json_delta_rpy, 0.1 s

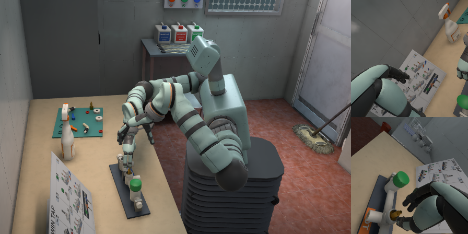R 440 223 127, 0 0 -100, 14 99 0, 20, tips 12 23 105, 20 56 105, 5 55 105. L 406 365 329, -1 0 -100, -100 0 1, 81, tips 13 10 103, 18 -89 104, 3 -90 105. Base. Camera 347 1303 973, -5 -86 -50, -100 1 8

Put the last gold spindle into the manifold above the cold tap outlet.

{"right": {"position": {"x": 6.0, "y": -14.9, "z": 5.7}, "rotation": {"roll": 0.0, "pitch": 0.0, "yaw": -1.4}, "grip": 0.27, "thumb": {"thumb_x": 0.0, "thumb_y": -1.1, "thumb_z": 0.0}, "middle": {"middle_x": 1.0, "middle_y": 0.9, "middle_z": 0.0}}}
